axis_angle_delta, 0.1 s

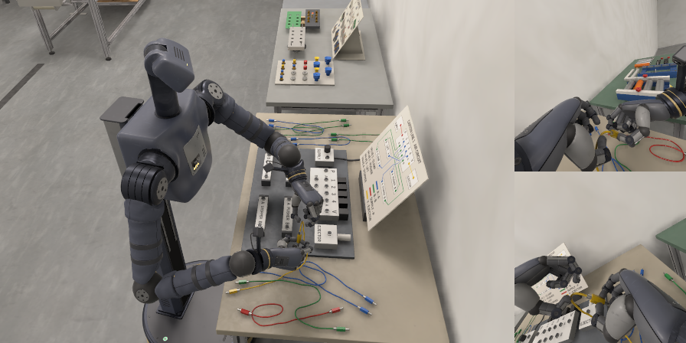R 481 -104 200, 11 94 -33, 99 -14 -8, 2, tips 18 36 106, 18 59 107, 6 45 62, -10 42 56, -22 41 51. L 485 -84 245, 2 -49 -87, -82 49 -29, 11, tips 17 -28 106, 18 -66 108, 6 -44 74, -10 -40 66, -21 -39 60. Base. Camera 649 -961 1250, -24 71 -66, 96 29 -4

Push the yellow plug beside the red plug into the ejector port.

right position: 0.0 0.0 0.0; gripper: 0.0; thumb: 0.0 0.7 -0.4; index: 0.1 -0.6 -0.3; middle: 0.0 0.0 0.0; ring: 0.0 0.0 0.0; little: 0.0 0.0 0.0
left position: 0.0 0.0 0.0; gripper: 1.1; thumb: 0.0 0.1 0.0; index: 0.0 0.0 0.0; middle: 0.0 0.0 0.1; ring: 0.0 0.0 0.0; little: 0.0 0.0 0.1
base: 0.0 0.0 0.0
